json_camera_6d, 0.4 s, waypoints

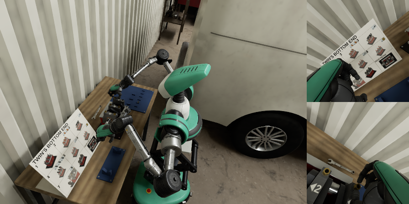R -295 -31 1436, -13 75 64, -93 -31 18, 9, tips 18 29 107, 19 62 108, 7 44 65, -10 42 57, -22 42 51. L -257 203 1009, -14 77 63, 96 26 -10, 22, tips 15 -21 124, 15 -72 125, 6 -43 74, -10 -40 66, -21 -39 60. Base. Camera 1112, 14 -76 -63
{"right": {"position": [-0.295, -0.031, 1.436], "rotation": [-0.333, 0.578, -0.745, -0.934, -0.312, 0.175], "gripper": 0.009, "thumb": [0.018, 0.029, 0.107], "index": [0.019, 0.062, 0.108], "middle": [0.007, 0.044, 0.065], "ring": [-0.010, 0.042, 0.057], "little": [-0.022, 0.042, 0.051]}, "left": {"position": [-0.257, 0.203, 1.009], "rotation": [0.238, -0.590, 0.772, 0.961, 0.258, -0.100], "gripper": 0.022, "thumb": [0.015, -0.021, 0.124], "index": [0.015, -0.072, 0.125], "middle": [0.006, -0.043, 0.074], "ring": [-0.010, -0.040, 0.066], "little": [-0.021, -0.039, 0.060]}, "base": [0.000, 0.000, 0.000]}

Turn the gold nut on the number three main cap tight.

{"right": {"position": [-0.297, -0.032, 1.435], "rotation": [0.397, 0.636, -0.662, -0.907, 0.159, -0.390], "gripper": 0.008, "thumb": [0.017, 0.030, 0.107], "index": [0.018, 0.063, 0.108], "middle": [0.006, 0.044, 0.074], "ring": [-0.010, 0.039, 0.064], "little": [-0.021, 0.039, 0.058]}, "left": {"position": [-0.258, 0.203, 1.009], "rotation": [0.238, -0.589, 0.772, 0.961, 0.258, -0.100], "gripper": 0.022, "thumb": [0.015, -0.021, 0.124], "index": [0.015, -0.073, 0.125], "middle": [0.006, -0.044, 0.073], "ring": [-0.010, -0.040, 0.066], "little": [-0.021, -0.039, 0.060]}, "base": [0.000, 0.000, 0.000]}
